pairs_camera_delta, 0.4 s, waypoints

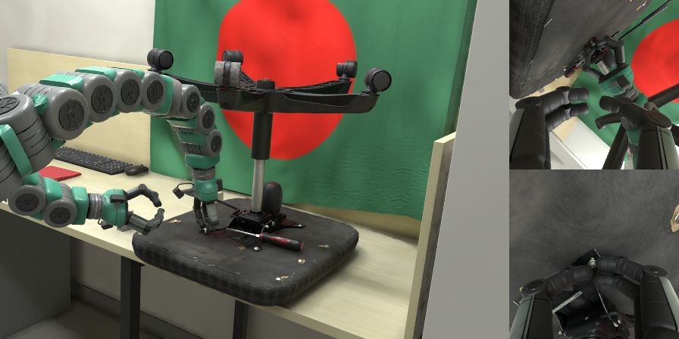R -122 157 1447, 4 94 33, -41 -29 87, 2, tips 0 -11 129, 12 10 130, -12 6 129. L -223 96 1325, 88 7 47, -23 -80 55, 12, tips 0 15 129, 12 -14 130, -12 -14 130. Camera 591, 7 -97 -25

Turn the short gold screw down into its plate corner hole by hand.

R: position x=+0 y=+1 z=-6 rotation rx=+2.4 ry=+54.3 rz=+19.5 grip=-2 thumb thumb_x=+0 thumb_y=+3 thumb_z=-1 index index_x=+0 index_y=-2 index_z=-1 middle middle_x=+0 middle_y=+0 middle_z=-1 | L: position x=+0 y=+0 z=+1 rotation rx=+0.0 ry=+0.0 rz=-0.1 grip=-1 thumb thumb_x=+0 thumb_y=+0 thumb_z=+0 index index_x=+0 index_y=+1 index_z=+0 middle middle_x=+0 middle_y=+0 middle_z=+0
